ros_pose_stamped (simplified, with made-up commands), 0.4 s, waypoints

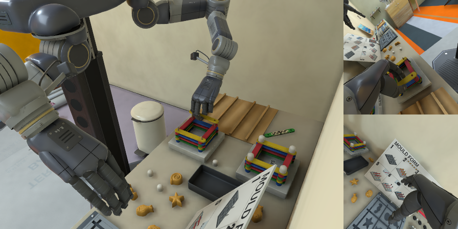R 371 -473 1053, 0 0 -100, 100 0 0, 96, tips 15 -12 123, 21 106 124, 4 106 125, -13 107 122, -28 104 102. L 386 14 879, 0 0 -100, 23 97 0, 14, tips 15 -31 125, 24 -61 125, 6 -60 125, -10 -40 65, -21 -39 58. Base. Camera 629 -660 1397, -38 72 -58, 90 43 -7
right_pose: {position: {x: 0.3712, y: -0.4727, z: 1.0529}, orientation: {x: -0.707, y: -0.707, z: 0.001, w: 0.001}}
right_gripper: {position: 0.0960}
right_thumb: {thumb_x: 0.0149, thumb_y: -0.0120, thumb_z: 0.1231}
right_index: {index_x: 0.0211, index_y: 0.1056, index_z: 0.1242}
right_middle: {middle_x: 0.0039, middle_y: 0.1063, middle_z: 0.1253}
right_ring: {ring_x: -0.0125, ring_y: 0.1067, ring_z: 0.1216}
right_little: {little_x: -0.0281, little_y: 0.1044, little_z: 0.1022}
left_pose: {position: {x: 0.3863, y: 0.0141, z: 0.8789}, orientation: {x: -0.115, y: -0.993, z: -0.002, w: 0.002}}
left_gripper: {position: 0.0140}
left_thumb: {thumb_x: 0.0150, thumb_y: -0.0312, thumb_z: 0.1246}
left_index: {index_x: 0.0243, index_y: -0.0605, index_z: 0.1250}
left_middle: {middle_x: 0.0063, middle_y: -0.0599, middle_z: 0.1255}
left_ring: {ring_x: -0.0103, ring_y: -0.0403, ring_z: 0.0647}
left_little: {little_x: -0.0211, little_y: -0.0395, little_z: 0.0584}
base: {forward: 0.0000, left: 0.0000, turn_left: 0.000}

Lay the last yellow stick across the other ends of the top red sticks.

right_pose: {position: {x: 0.3719, y: -0.4724, z: 1.0534}, orientation: {x: -0.707, y: -0.707, z: 0.001, w: 0.000}}
left_pose: {position: {x: 0.3871, y: 0.0123, z: 0.8709}, orientation: {x: -0.115, y: -0.993, z: -0.002, w: 0.001}}
left_gripper: {position: 0.0116}
left_thumb: {thumb_x: 0.0155, thumb_y: -0.0328, thumb_z: 0.1235}
left_index: {index_x: 0.0241, index_y: -0.0598, index_z: 0.1248}
left_middle: {middle_x: 0.0062, middle_y: -0.0596, middle_z: 0.1249}
left_ring: {ring_x: -0.0096, ring_y: -0.0407, ring_z: 0.0653}
left_little: {little_x: -0.0207, little_y: -0.0394, little_z: 0.0589}
base: {forward: 0.0001, left: 0.0005, turn_left: 0.000}
